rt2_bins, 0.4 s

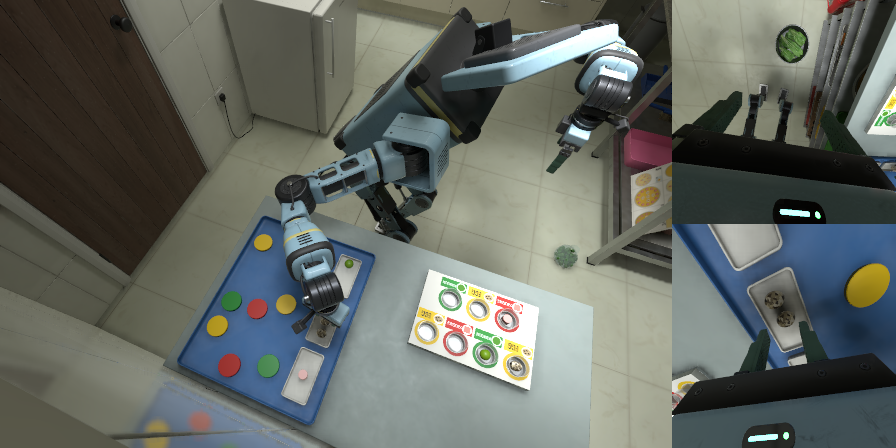R 88 -708 65, -1 0 -100, -100 2 1, 42. L 431 -23 254, 0 0 -100, 0 -100 0, 110. Base. Camera 248 -914 1009, -27 43 -86, 85 52 0

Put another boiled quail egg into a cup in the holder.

0 124 127 123 128 128 128 159 128 128 128 128 128 128 0 128 128 128
